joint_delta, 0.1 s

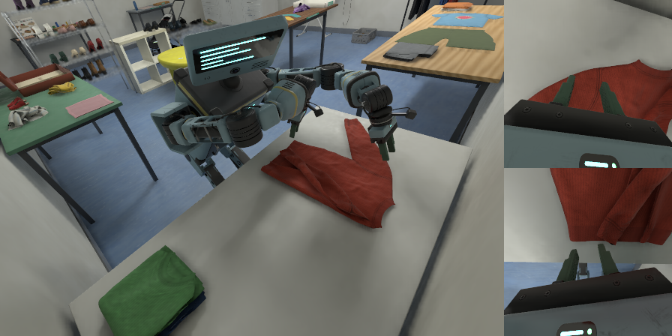R joints 140 -6 -89 88 -66 93 -102, 380 110 88, -16 -5 -99, 29 -96 1, 37. L joints 133 24 -89 64 -102 78 -138, 739 180 90, 42 0 -91, 0 -100 0, 47. Torso joints 264. Base. Camera 863 -585 669, -55 49 -67, 73 67 -12

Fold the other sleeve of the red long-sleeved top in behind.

R481487483483500471579503 L480497493501481471511500 B500500500
